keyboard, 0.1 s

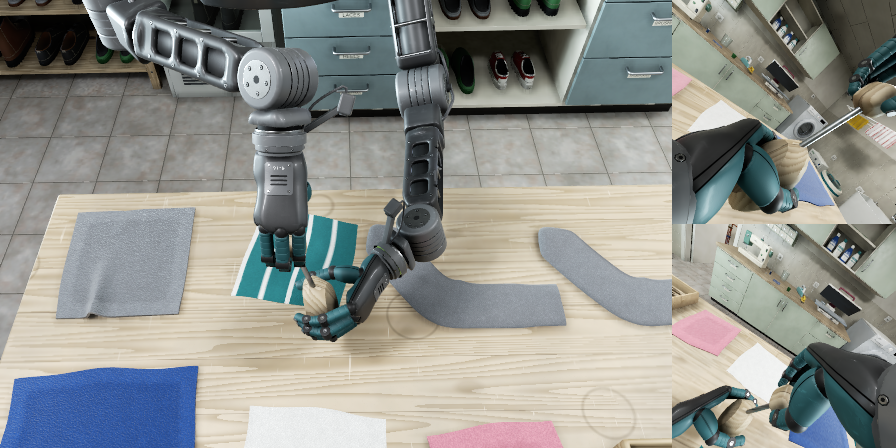R -66 651 445, 0 100 0, -3 0 -100, 31, tips 15 22 125, 21 68 125, 4 68 125, -12 67 122. L -66 805 447, -98 19 -3, -3 0 100, 44, tips 16 -19 123, 21 -78 125, 4 -78 124, -13 -82 121. Base. Camera 932, -2 80 59, 100 2 0

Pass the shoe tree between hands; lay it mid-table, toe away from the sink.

R> x1 thumb 0 -6 1 index 0 4 1 middle 0 2 0 ring 0 1 0 L> x15
